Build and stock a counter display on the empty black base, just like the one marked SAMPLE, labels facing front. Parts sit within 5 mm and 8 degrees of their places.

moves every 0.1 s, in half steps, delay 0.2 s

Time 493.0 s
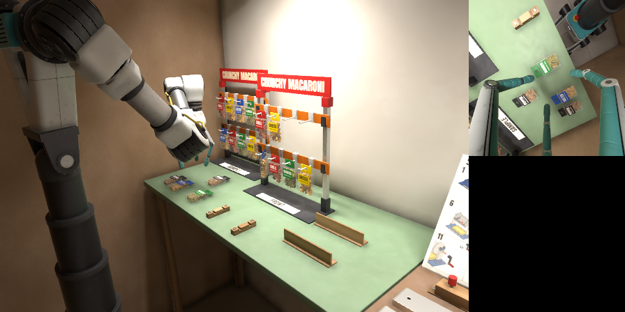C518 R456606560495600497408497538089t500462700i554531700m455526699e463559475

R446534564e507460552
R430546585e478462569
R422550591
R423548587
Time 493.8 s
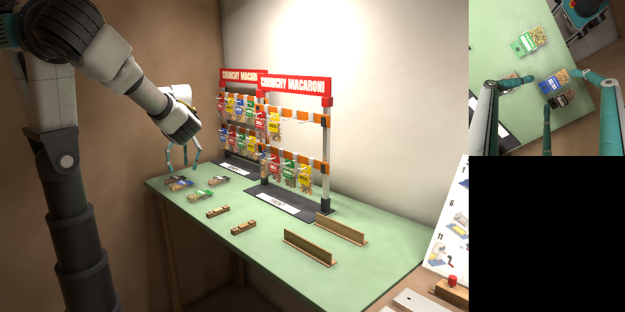C518 R440617579495600496408497538089t500462700i554531700m455526699e456551491

hold
hold
hold
hold
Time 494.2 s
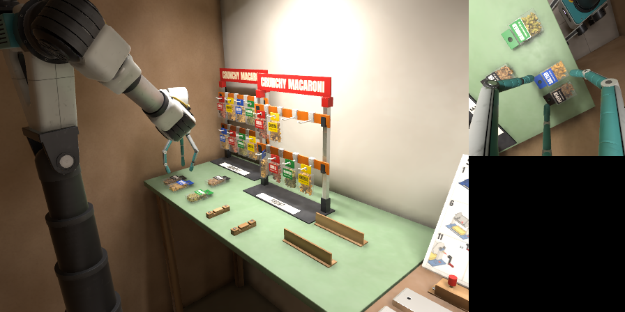C518 R437619583496600496408497538089t500462700i554531700m455526699e452550494

hold
R499498499
R500498497
hold
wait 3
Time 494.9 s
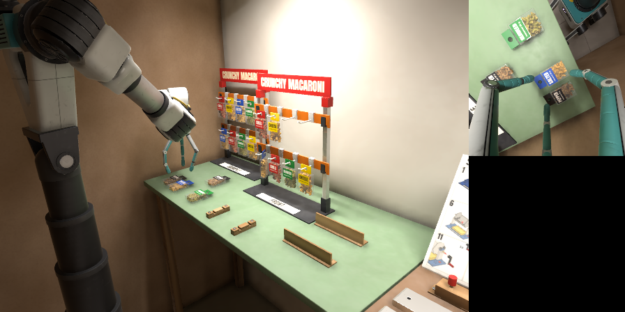C518 R437619582496600497408497538089t500462700i554531700m455526699e453550494

Ri507504500m507496500
hold
Ri506504499m506496500
Ri505503500m506497501
Rm505497500
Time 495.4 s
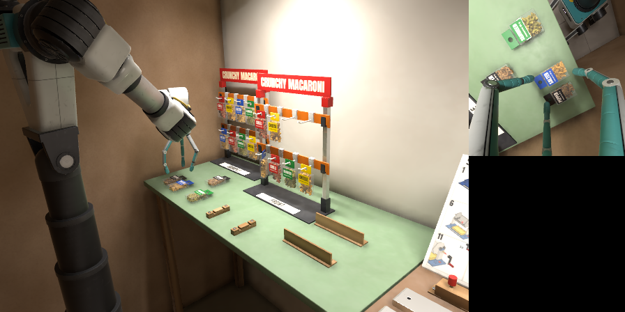C518 R437619582495600497408497538089t500462700i560535700m461522699e453550494

Ri503502500
hold
hold
Ri501500500
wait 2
R496518499500498500500
R494536500
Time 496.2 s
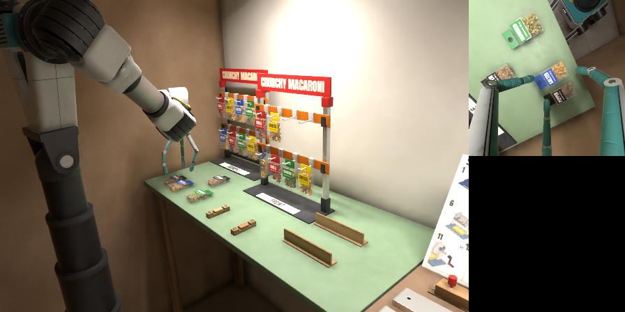C518 R437619582495600497408497538089t500462700i566538699m467519699e453550494

R494556500
R493564502
R494564500501500499500
R493558499
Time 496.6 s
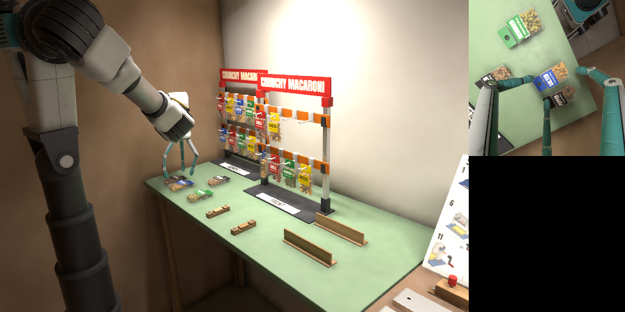C518 R437625582495600497407497537089t500462700i566538699m467519699e451551494

R496548499
R496538499
R496526499
hold
